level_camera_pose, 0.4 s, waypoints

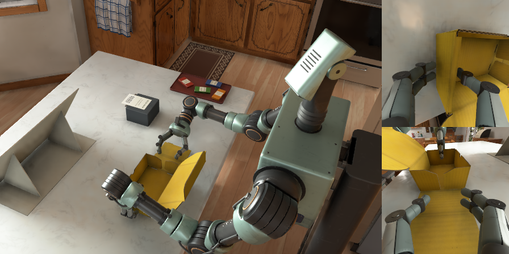R -41 1114 1066, -38 34 -86, -91 0 41, 59, tips 0 -39 146, 12 38 147, -12 38 147. L -142 1110 808, 16 92 37, 35 -40 84, 36, tips 0 27 145, 12 -25 146, -12 -26 146. Base. Camera 2073, 3 67 74, 100 -4 0
R490778517462534414409500541059t500500500i500500500m500500500 L464777452516592537535460584036t500500500i500500500m500500500 B500500500

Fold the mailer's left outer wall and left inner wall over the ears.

R492779535449535421416500554060 L464763452524579557530438573036t500500501i500500501m500500499
